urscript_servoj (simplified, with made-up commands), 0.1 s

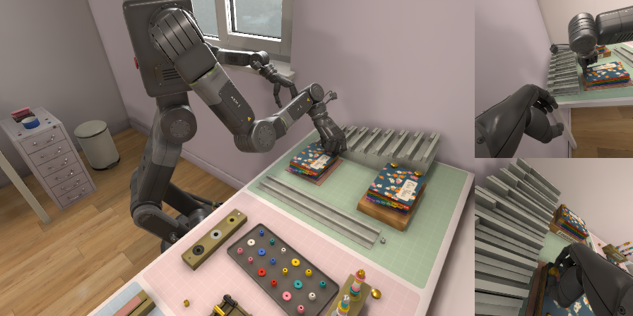R joints 27 11 -34 79 -17 -104 96, 483 -231 38, 1 -6 -100, 29 -96 6, 7, tips 18 31 106, 18 62 108, 7 45 62, -10 43 56, -22 42 51. L joints 32 39 -55 103 57 -41 14, 433 56 112, -6 -37 -93, -80 58 -18, 31, tips 15 -24 124, 21 -70 125, 4 -69 125, -12 -70 122, -28 -72 109. Torso joints 393. Base. Camera -50 -902 644, 20 77 -60, 95 -30 -7
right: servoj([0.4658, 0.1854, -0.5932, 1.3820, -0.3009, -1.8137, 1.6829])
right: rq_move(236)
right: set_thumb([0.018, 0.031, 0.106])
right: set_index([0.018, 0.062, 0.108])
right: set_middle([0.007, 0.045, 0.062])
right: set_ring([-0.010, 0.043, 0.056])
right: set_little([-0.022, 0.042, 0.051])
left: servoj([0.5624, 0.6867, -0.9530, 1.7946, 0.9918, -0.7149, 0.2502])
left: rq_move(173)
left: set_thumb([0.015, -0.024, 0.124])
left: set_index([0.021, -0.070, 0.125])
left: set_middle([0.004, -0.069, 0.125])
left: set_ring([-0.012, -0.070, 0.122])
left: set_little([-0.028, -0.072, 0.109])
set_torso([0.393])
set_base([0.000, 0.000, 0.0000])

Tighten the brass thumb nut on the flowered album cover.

right: servoj([0.4438, 0.2330, -0.6207, 1.4432, -0.2709, -1.7571, 1.6076])
right: rq_move(233)
right: set_thumb([0.018, 0.030, 0.106])
right: set_index([0.018, 0.063, 0.108])
right: set_middle([0.007, 0.044, 0.063])
right: set_ring([-0.010, 0.042, 0.056])
right: set_little([-0.022, 0.042, 0.050])
left: servoj([0.5624, 0.6867, -0.9529, 1.7954, 0.9910, -0.7155, 0.2511])
left: set_middle([0.004, -0.070, 0.125])
